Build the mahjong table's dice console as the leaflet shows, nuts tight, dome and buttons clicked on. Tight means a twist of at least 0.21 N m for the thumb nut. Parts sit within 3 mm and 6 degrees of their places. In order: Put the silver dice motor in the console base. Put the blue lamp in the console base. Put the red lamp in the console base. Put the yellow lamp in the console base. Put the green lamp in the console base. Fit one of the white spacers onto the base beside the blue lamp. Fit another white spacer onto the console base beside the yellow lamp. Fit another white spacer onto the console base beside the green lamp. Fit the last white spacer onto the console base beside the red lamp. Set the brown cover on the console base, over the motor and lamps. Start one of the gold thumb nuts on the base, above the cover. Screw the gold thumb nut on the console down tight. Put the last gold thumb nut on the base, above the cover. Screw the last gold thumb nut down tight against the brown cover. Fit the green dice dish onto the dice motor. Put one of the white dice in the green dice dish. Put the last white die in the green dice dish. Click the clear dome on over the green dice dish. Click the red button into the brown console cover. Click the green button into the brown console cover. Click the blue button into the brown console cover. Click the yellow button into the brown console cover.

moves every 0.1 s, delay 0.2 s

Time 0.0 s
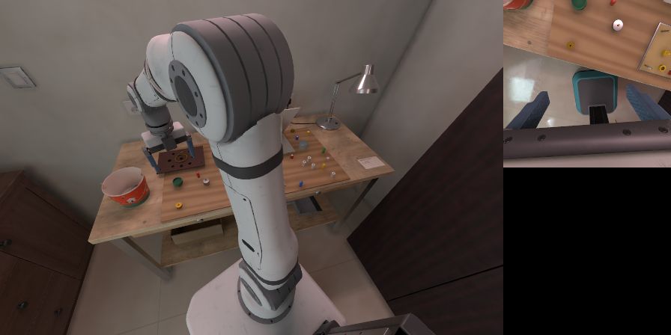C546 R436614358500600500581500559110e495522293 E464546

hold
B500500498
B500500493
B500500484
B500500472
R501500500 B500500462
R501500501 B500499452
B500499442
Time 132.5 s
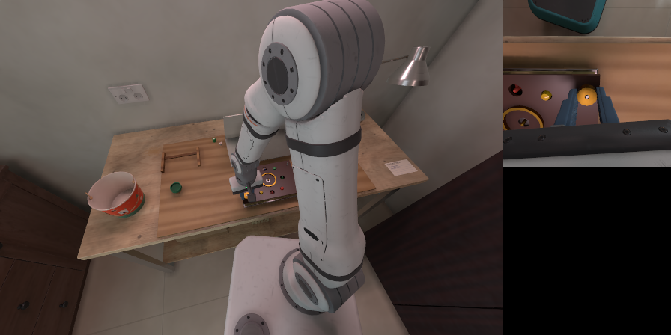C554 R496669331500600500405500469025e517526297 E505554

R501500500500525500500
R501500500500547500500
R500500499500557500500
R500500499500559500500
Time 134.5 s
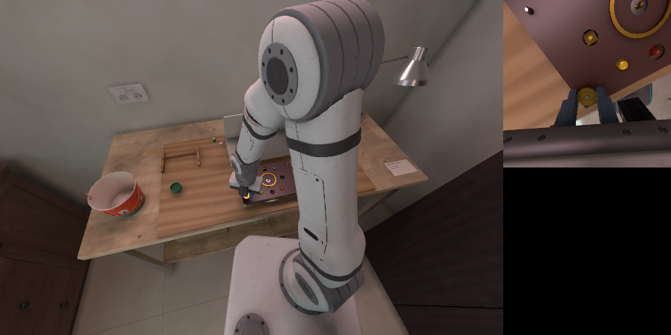C554 R496670331500600500597500476025e517526297 E505554

R501501501500559500500
R501501501500559500500
R501501501500559500500
R501501501500559500500
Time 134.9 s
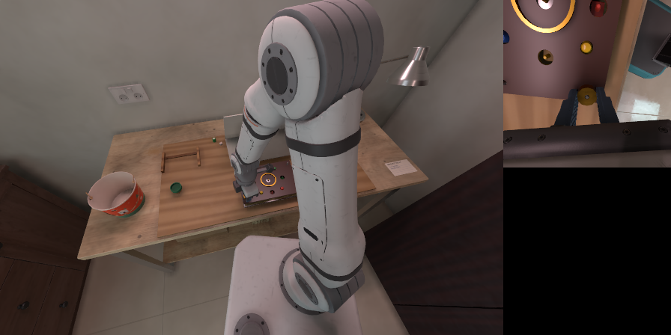C554 R496670331500600500532500405025e517526297 E505554

R501501500500559500500
R501501500500555500500
R501501500500535500500
hold
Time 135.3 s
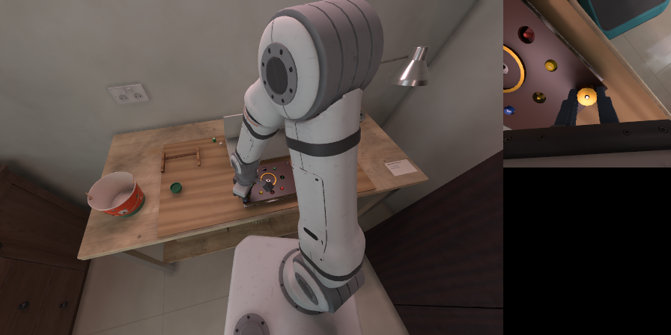C554 R496670331500600500447500415025e517526297 E505554

hold
hold
R501501500500500500510
hold
hold
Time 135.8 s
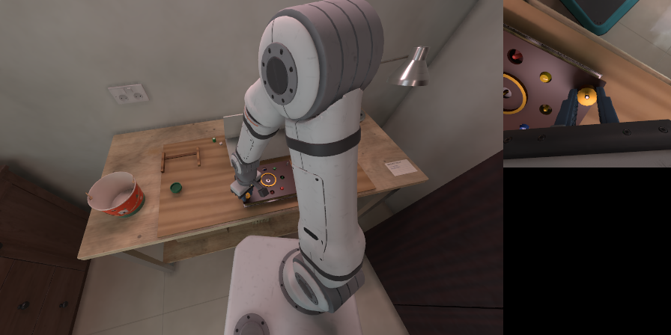C554 R496670331500600500431500428025e517526297 E505554

hold
hold
hold
R500499500501486500500
R500500500501463500500
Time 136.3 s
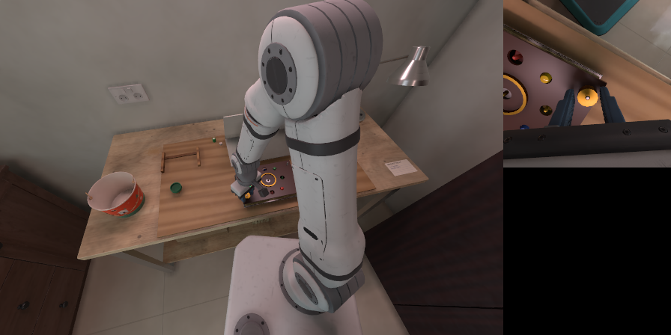C554 R496670331500600499431500428035e517526298 E505554

R500500499500447500500
R500500500500442500500
R500500500500441500500
R500500500500441500500
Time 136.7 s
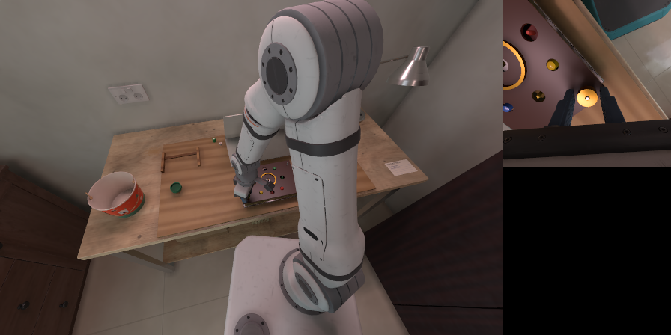C554 R496670331500600500471500404035e517526297 E505554

R500500500500441500500
R500500500500441500500
R500500499500441500500
R500500499500441500500
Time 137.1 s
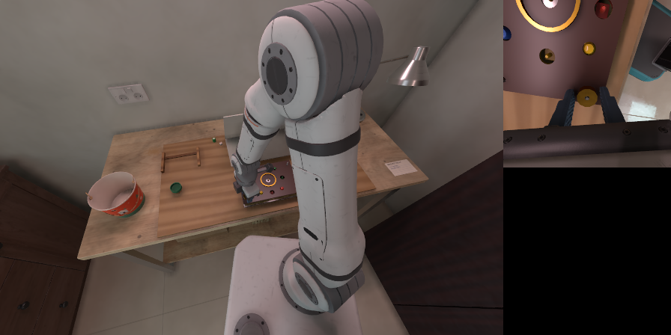C554 R496670331500600500556500417035e517526297 E505554

R500500500500441500500
R500500500500441500500
R500500500500441500500
R500500500501441500500
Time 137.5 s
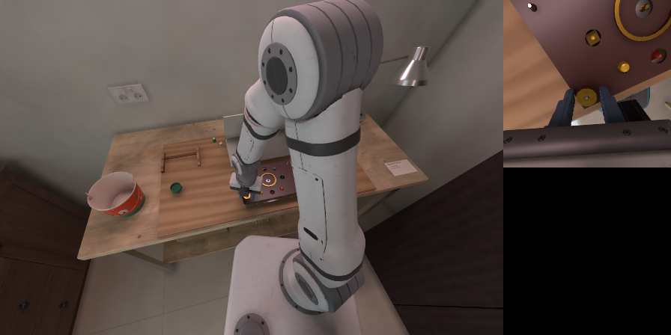C554 R496670330500600500600500492035e517526298 E505554

R500500500501441500500
R500500500500441499500
R500500500500441499500
R500500500500441500500
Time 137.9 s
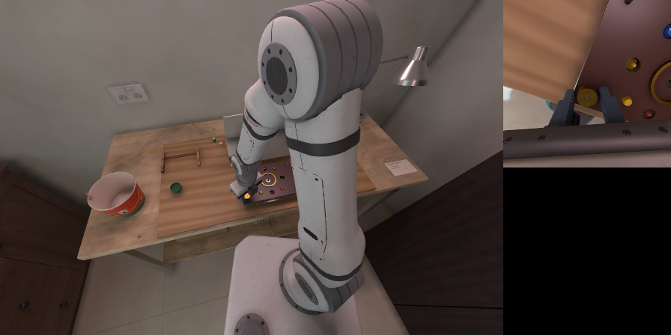C554 R496670330500600500569500572035e517526297 E505554

R500499500500441500500
R500499500500441500500
R500500500500441500500
R500500500500441500500
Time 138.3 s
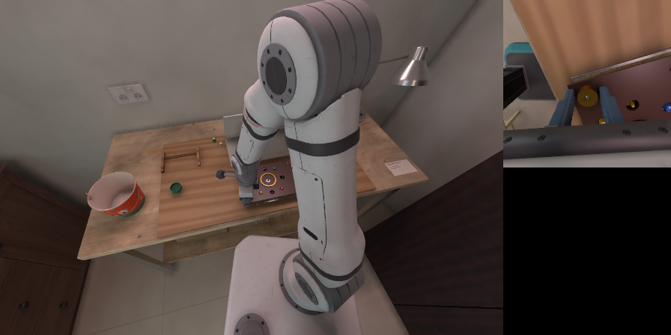C554 R496670331500600500487500599035e516526297 E505554

R500500500500441500500
R500500500500441500500
R500500500500441500500
R500500500500441500500
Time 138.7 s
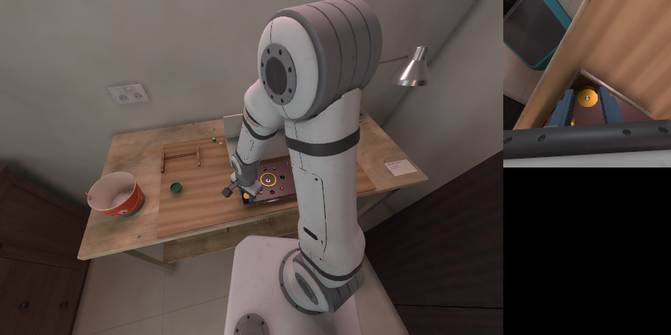C554 R496670331500600500415500553035e516526297 E505554

R500500500500454500500
R500500500500477500500
hold
hold
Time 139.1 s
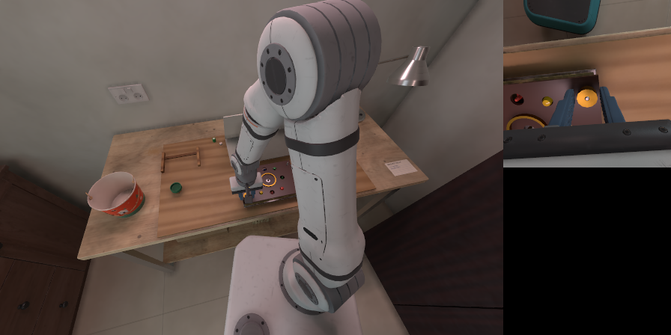C554 R496670331500600500403500474035e516527298 E505554

R500499500500501500465
hold
hold
hold
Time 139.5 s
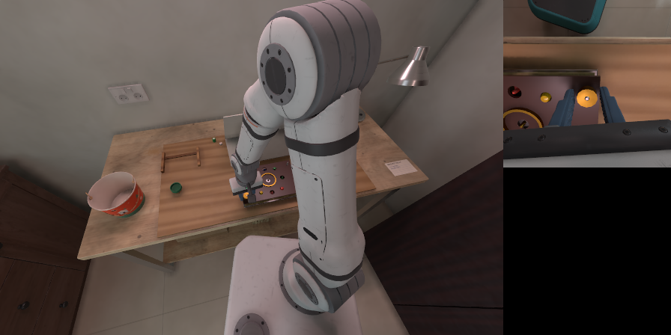C554 R496670331500600500405500469035e516527297 E505554

hold
hold
R500500500500504500500
R500500500500525500500
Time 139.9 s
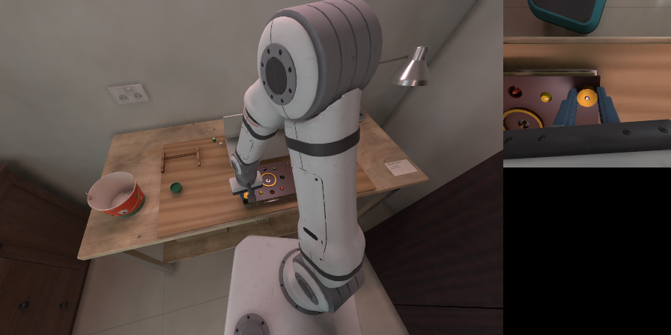C554 R496670331500600500405500469027e516526297 E505554

R500500500500547500500
R500500500500557500500
R500500500500559500500
R500500500500559500500
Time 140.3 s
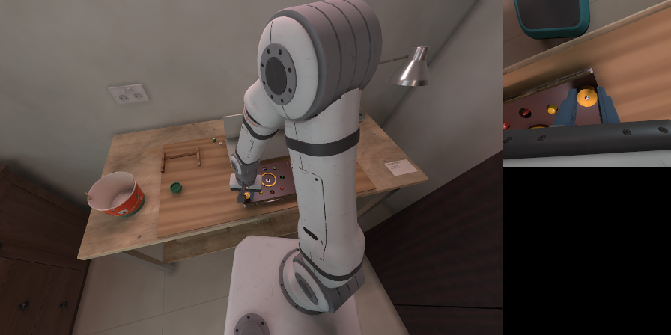C554 R496670331500600500401500516027e516526297 E505554

R500500500500559500500
R500500500500559500500
R500500500500559500500
R500500500500559500500
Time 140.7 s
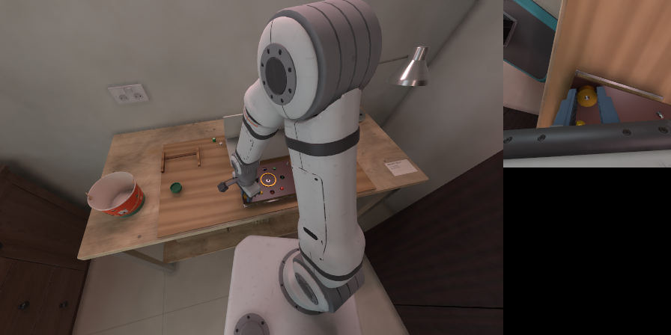C554 R496670331500600500450500587027e516527298 E505554

R500500500500559500500
R500500499500559500500
R500501499500559500500
R500501499500559500500
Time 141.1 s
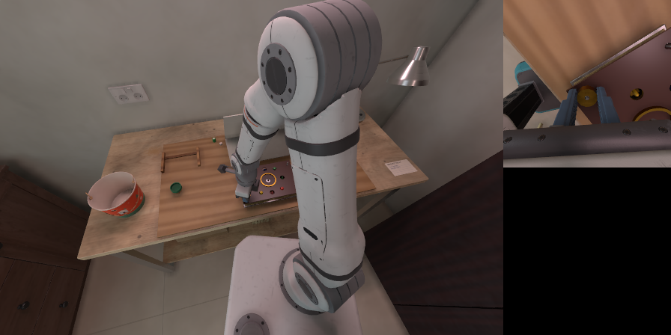C554 R496670331500600500536500593027e516527298 E505554

R500501499500559500500
R500501499500559500500
R500501499500559500500
R500501499500559500500
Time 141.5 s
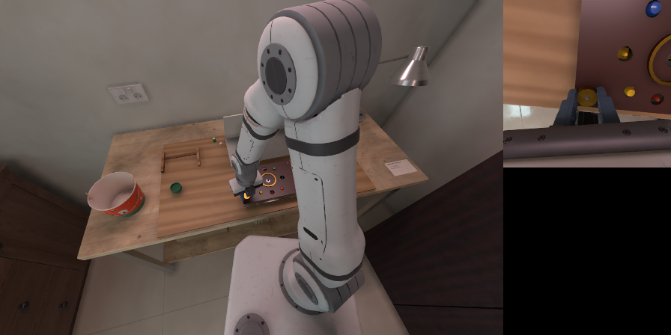C554 R496670331500600500595500531027e516527298 E505554

R500501499500559500500
R500501499500559500500
R500501499500559500500
R500501499500559500500
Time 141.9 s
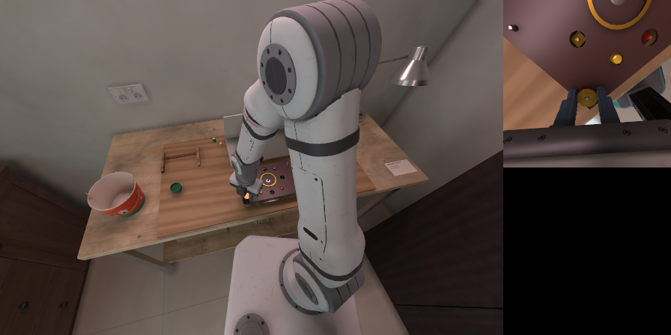C554 R496670331500600500584500445027e516527297 E505554

R500501499500559500500
R500501499500559500500
R500501499500559500500
R500501499500559500500
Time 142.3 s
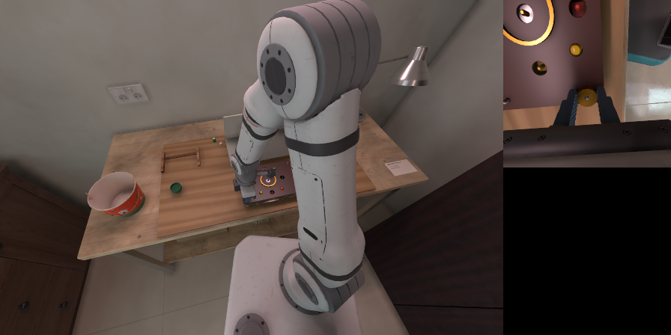C554 R496670331500600500510500401027e516527298 E505554

R500501500500555500500
R500501500500535500500
hold
R500501500500502500500
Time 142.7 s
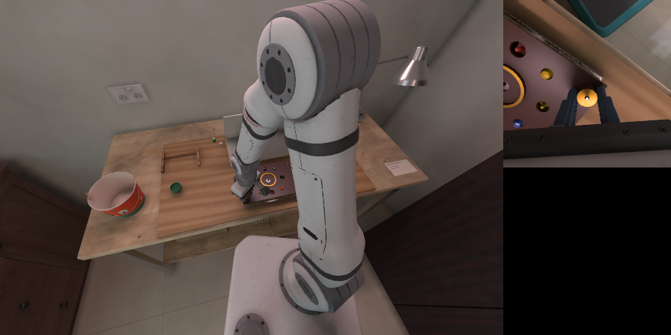C554 R496670331500600500434500425027e516527298 E505554

hold
hold
R500501500500499500510
R500501500500499500508
hold
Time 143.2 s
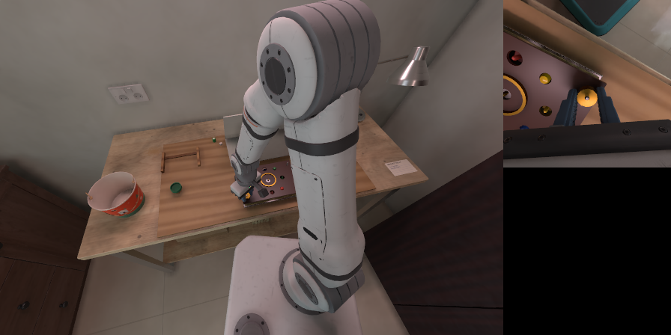C554 R496670331500600500431500428027e516527298 E505554

hold
R500499500500496500500
R500499500500475500500
R500500500500453500500
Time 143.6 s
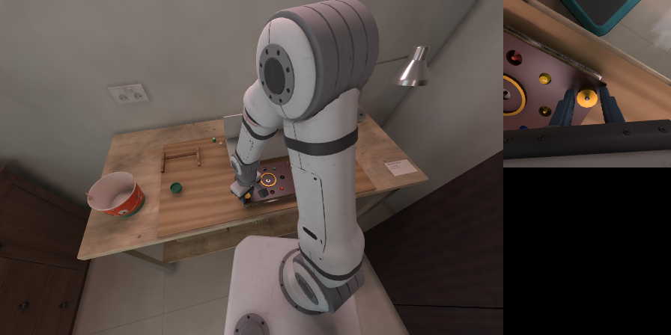C554 R496671331500600500431500427035e516527298 E505554

R500500500500443500500
R500499500500441500500
R500499500500441501500
R500500500500441500500
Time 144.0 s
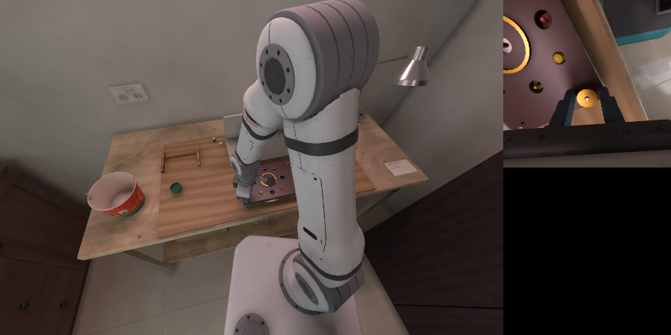C554 R496670331501600500493500400035e516527298 E505554

R500500500500441500500
R500500500500441500500
R500499500500441500500
R500499500500441500500
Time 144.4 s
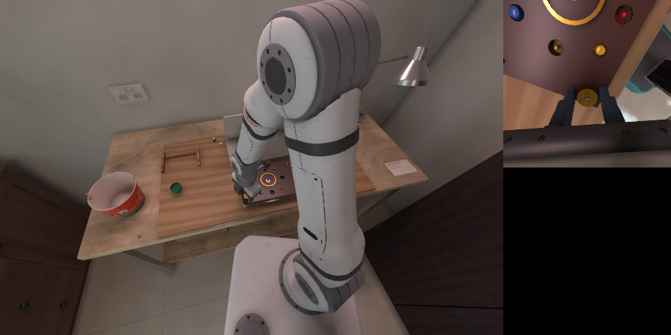C554 R496670331500600500573500432035e516527298 E505554

R500500500500441500500
R500500500500441500500
R500500500500441500500
R500500500500441500500
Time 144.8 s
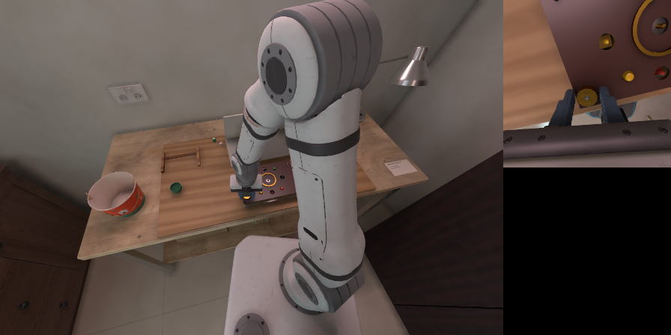C554 R496670331500600500599500514035e516526298 E505554

R500500500500441500500
R500500500500441500500
R500500500500441500500
R500500500501441500500
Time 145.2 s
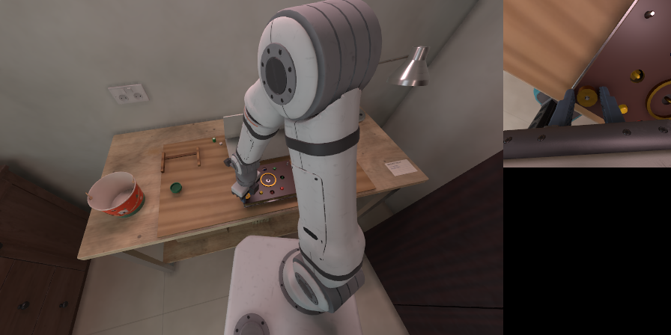C554 R496670331500600500551501586035e516527298 E505554

R500500500501441500500
R500499500500441500500
R500500500500441500500
R500500500500441500500
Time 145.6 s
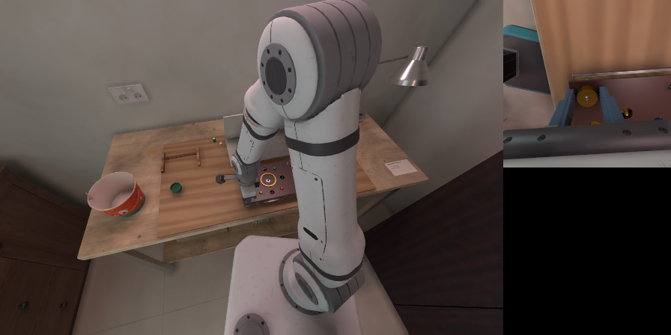C554 R496670331500600500465500594035e516527298 E505554

R501500500500441500500
R500500500501441500500
R500500500501441500500
R500499500500445500500
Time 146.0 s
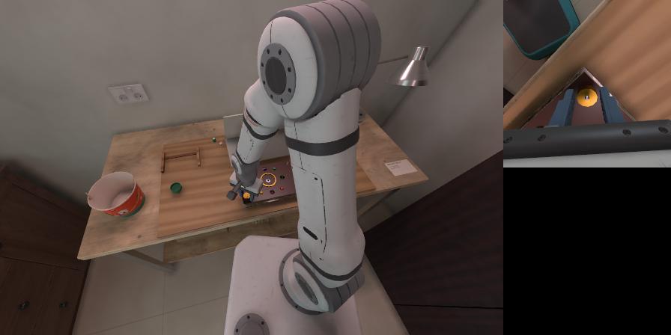C554 R496670331500600499409500542035e516527298 E505554

R500499500500466500500
R500500500500488500500
hold
hold
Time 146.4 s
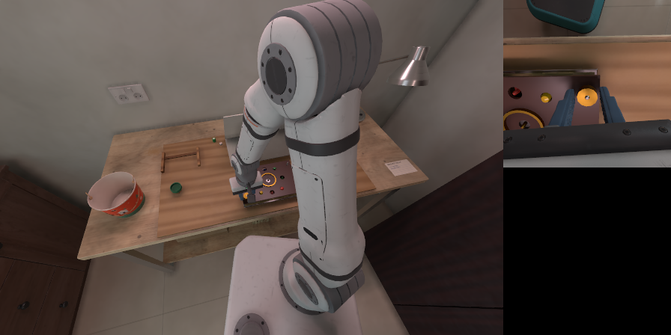C554 R496670331500600500405500470035e516527297 E505554

R500500500500500500465
hold
hold
hold
R500500500500504500500
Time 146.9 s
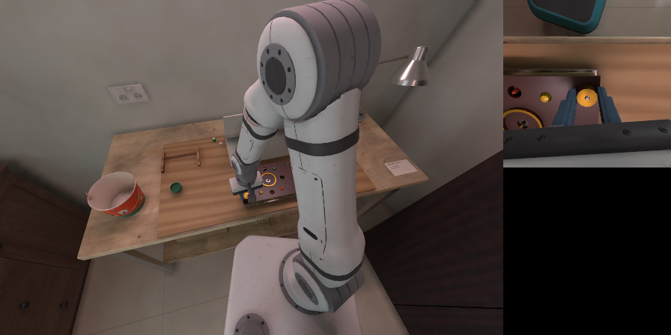C554 R496670331500600500405500469027e516527298 E505554

R500500500500525500500
R500500500500547500500
R500500500500557500500
R500500500500559500500
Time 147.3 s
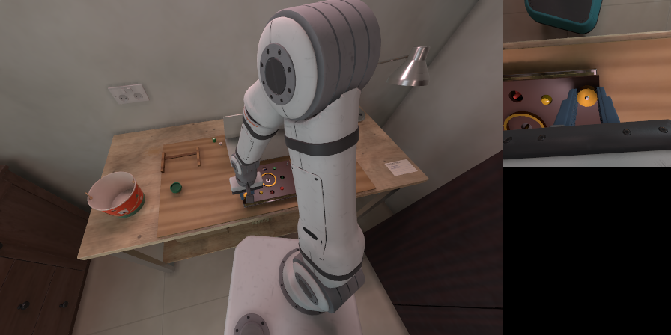C554 R496670331500600500401500484026e516527298 E505554

R500500500500559500500
R500500500500559500500
R500500500500559500500
R500500500500559500500
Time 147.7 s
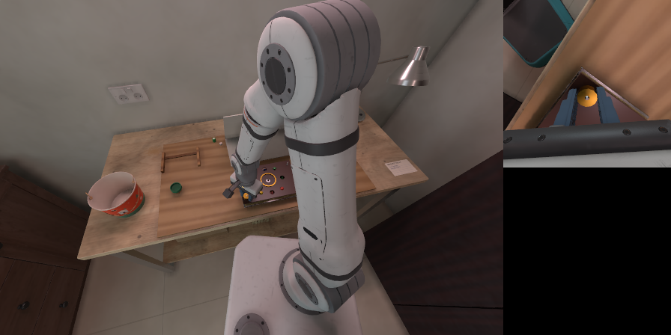C554 R496670331500600500424500565026e516527298 E505554

R500500500500559500500
R500500500500559500500
R500500500500559500500
R500500500500559500500
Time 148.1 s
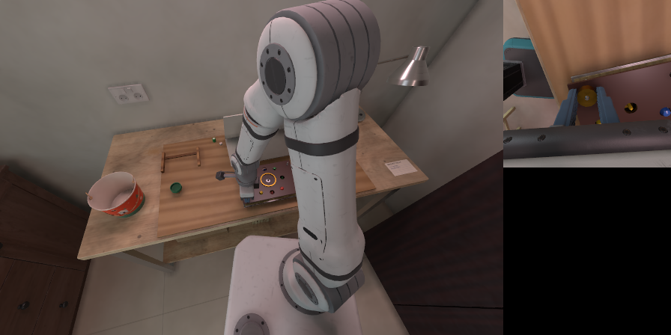C554 R496670331500600500492500600026e516527298 E505554

R500500500500560500500
R500500500500560500500
R500500500500559500500
R500500500500559500500
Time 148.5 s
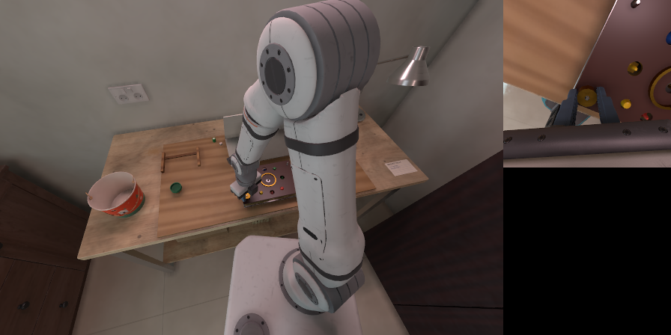C554 R496670331500600500580500560026e516527298 E505554

R500500500500559500500
R500500500500559500500
R500500500500559500500
R500500500500559500500
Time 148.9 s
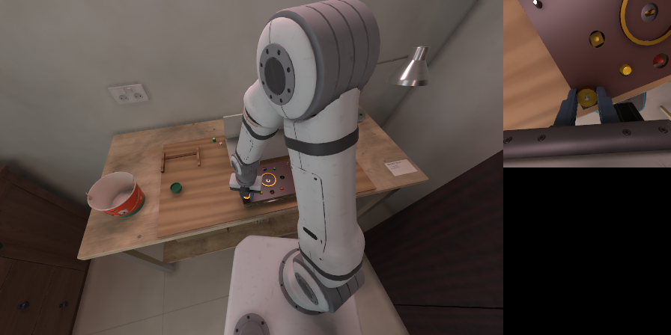C554 R496670331500600500597500476026e516527298 E505554

R500500500500559500500
R500500500500559500500
R500500500500559500500
R500500500500559500500
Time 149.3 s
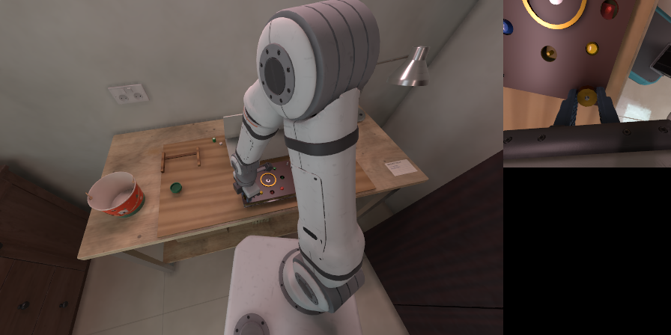C554 R496670331500600500542500409026e516527298 E505554

R500500500500559500500
R500500500500555500500
R500500500500535500500
hold
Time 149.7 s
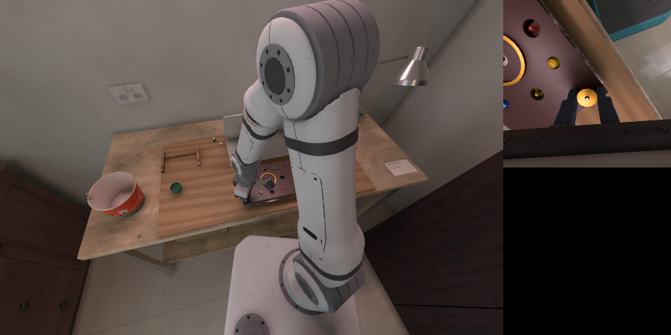C554 R496670331500600500456500410026e516527298 E505554

R500500500500502500500
hold
hold
R500500500500500500510
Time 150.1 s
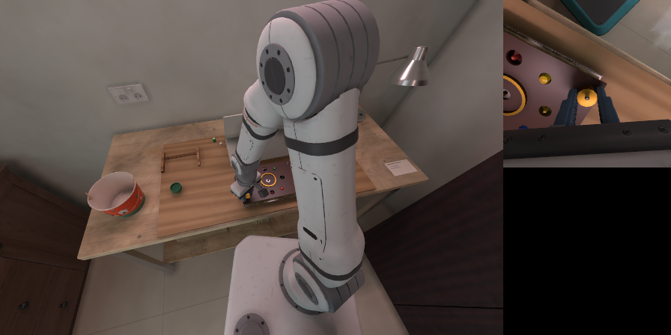C554 R496670331500600500431500428026e516527298 E505554

R500500500500500500509
hold
hold
R500500500500496500500
R500500500500476500500
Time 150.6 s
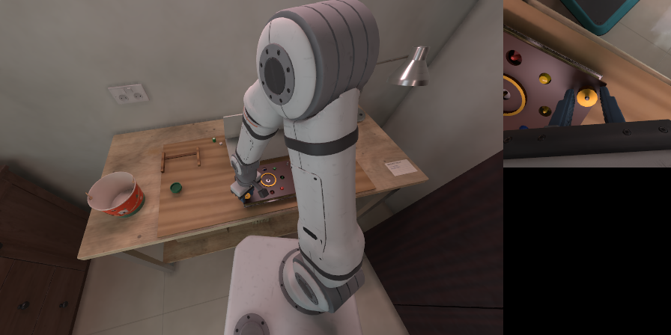C554 R496671331500600500431500428035e516527298 E505554

R500499500500456500500
R500499500500446500500
R500499500500444500500
R500499500500444500500
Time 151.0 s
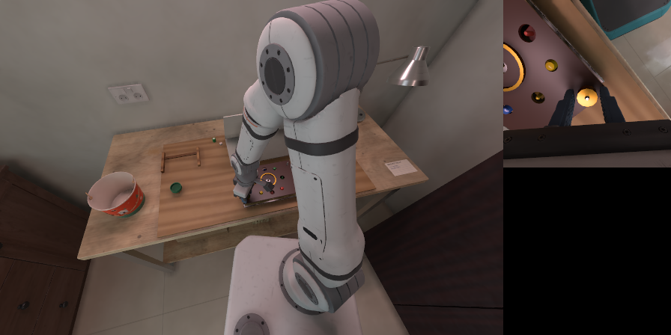C554 R496670331500600500469500405035e516527298 E505554

R500500500500444500500
R500500499500444500500
R500500500500444500500
R500500500500444500500
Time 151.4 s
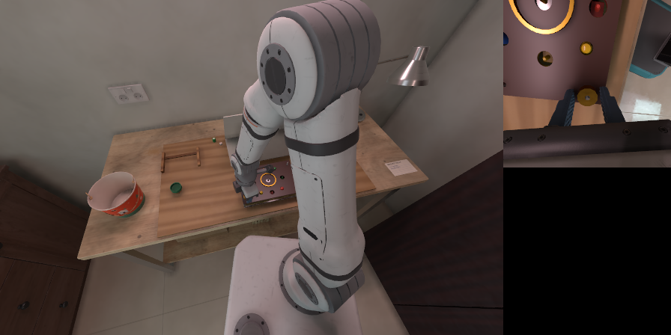C554 R496670331500600500551500414035e516527298 E505554

R500500500500444500500
R500500500500444500500
R500500500500448500500
R500500500500468500500
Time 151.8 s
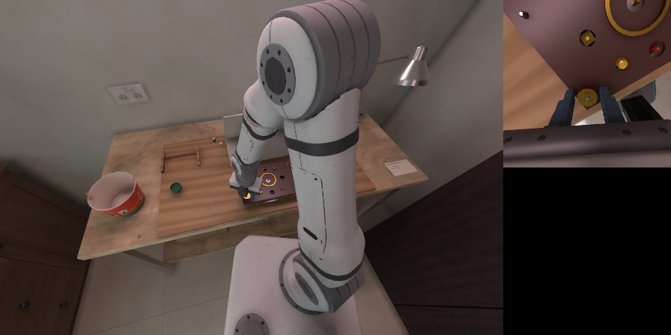C554 R496670331500600500596500470035e516527298 E505554

R500499500500489500500
hold
hold
R500500500500500500465
